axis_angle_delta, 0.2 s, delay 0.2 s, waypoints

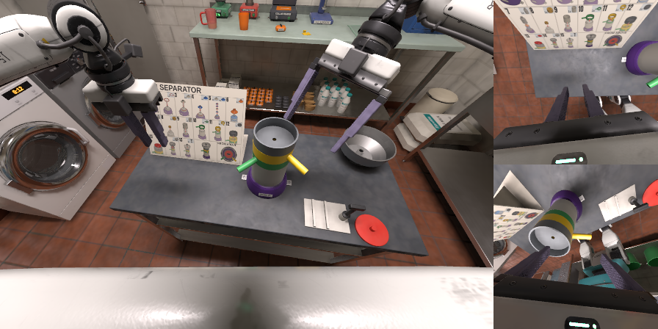R 438 -155 317, -30 41 -86, -76 -65 -4, 128. L 467 256 248, 1 0 -100, -3 -100 0, 35. Base. Camera 143 0 588, 58 0 -81, 0 -100 0

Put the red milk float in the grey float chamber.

right position: -4.8 -8.2 -3.5; rotation: -0.43 -0.54 0.73 12.8; gripper: 5.7
left position: 0.0 0.0 0.1; rotation: -0.10 0.99 0.06 0.4
base: 0.0 0.0 0.0
